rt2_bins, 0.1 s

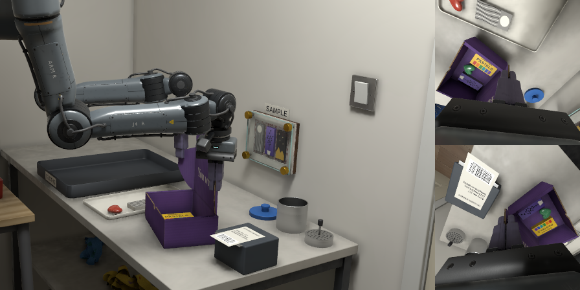R 472 -157 182, 3 6 -100, -90 43 0, 6. L 449 145 182, 4 -6 -100, 83 56 0, 2. Base. Camera 69 -1557 654, 27 93 -25, 96 -26 5

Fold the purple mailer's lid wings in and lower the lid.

0 126 130 128 130 128 114 254 125 126 128 128 128 142 255 128 128 128
